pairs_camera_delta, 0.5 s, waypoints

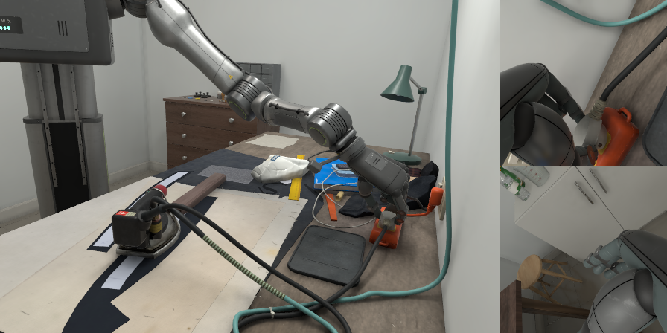R -946 52 322, 70 57 -43, -72 54 -44, 114, tips 18 -13 147, 25 124 148, 5 125 149, -15 125 145, -33 123 122. L 309 113 743, 31 80 52, -70 -17 69, 13, tips 15 -35 147, 17 -80 149, 7 -53 75, -12 -51 67, -27 -50 60. Camera 375, 4 -95 -30

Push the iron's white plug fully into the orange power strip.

R: position x=+0 y=+1 z=+1 | L: position x=+1 y=+0 z=+1 rotation rx=+0.2 ry=+0.1 rz=+0.3 grip=+8 thumb thumb_x=+1 thumb_y=+8 thumb_z=+0 index index_x=+1 index_y=-7 index_z=+0 middle middle_x=+0 middle_y=+0 middle_z=+2 ring ring_x=+0 ring_y=+1 ring_z=+1 little little_x=+1 little_y=+0 little_z=+0
